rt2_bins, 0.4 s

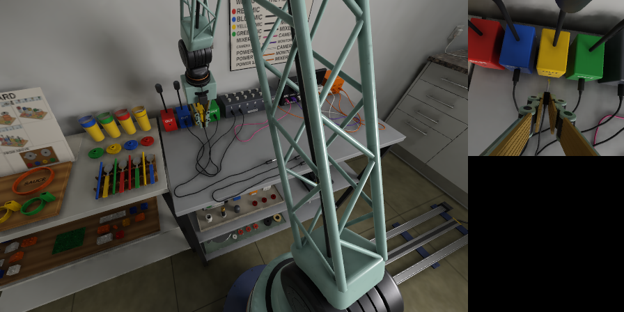R 776 51 61, 21 -1 -98, -2 -100 0, 12. Base. Head -22 47. Camera 54 181 607, 63 -25 -74, -37 -93 0

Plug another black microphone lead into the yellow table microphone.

0 134 128 128 128 128 128 255 128 128 128 128 128
